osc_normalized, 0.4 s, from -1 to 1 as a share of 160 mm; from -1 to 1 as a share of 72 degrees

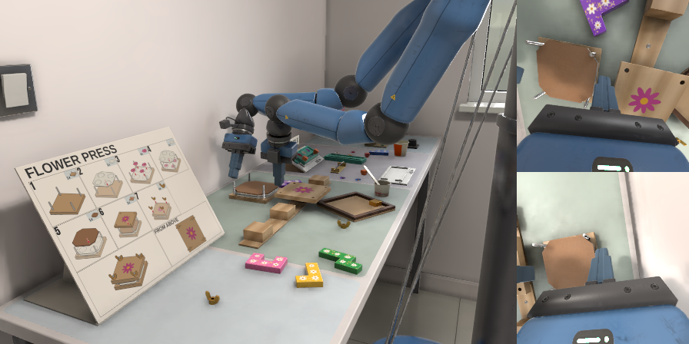R 644 -122 59, 12 45 -88, 96 -26 0, 0. L 497 -88 55, 3 -21 -98, -96 26 -9, 0. Base. Camera 300 1164 443, 19 -94 -27, -98 -20 -2

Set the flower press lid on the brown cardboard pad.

[0.018, -0.004, 0.123, 0.000, 0.000, 0.000, 1.00, -0.019, 0.005, 0.122, 0.000, 0.000, 0.000, 1.00, 0.000, 0.000, 0.000]
